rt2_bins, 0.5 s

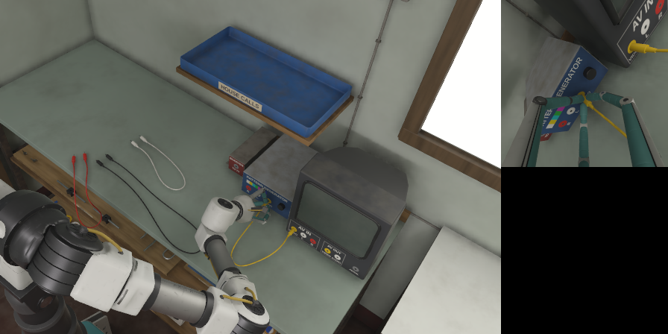R 680 -261 43, 79 -6 -60, -61 -1 -80, 7, tips 0 -7 196, 10 4 198, -10 4 198. Base. Camera -183 -690 1283, 58 34 -74, 57 -81 8

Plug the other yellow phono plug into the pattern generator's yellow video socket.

0 129 129 128 126 128 129 255 128 128 128 128 128 128 128 128 128 128 128 128
